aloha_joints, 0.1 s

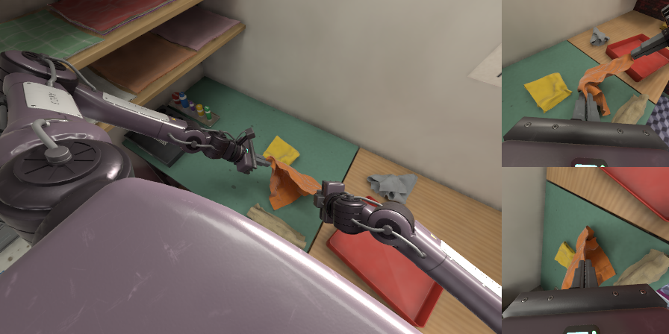R joints 49 38 -83 112 -35 -51 4, 450 0 198, 50 31 -81, -69 -42 -59, 1. L joints 69 78 -117 114 1 0 -118, 447 208 203, 52 -57 -64, -73 -68 0, 2. Torso joints 912. Base. Head 35 59. Camera 110 40 807, 42 29 -86, 57 -82 0
[1.205, 1.359, -2.046, 1.992, 0.012, -0.006, -2.065, 0.02, 0.850, 0.661, -1.457, 1.950, -0.618, -0.888, 0.068, 0.01, 0.912, 0.000, 0.000, 0.000, 0.608, 1.037]

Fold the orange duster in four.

[1.224, 1.411, -2.023, 2.052, -0.009, -0.008, -2.061, 0.03, 0.863, 0.739, -1.462, 2.042, -0.547, -0.884, 0.023, 0.00, 0.912, 0.000, 0.000, 0.000, 0.608, 1.037]
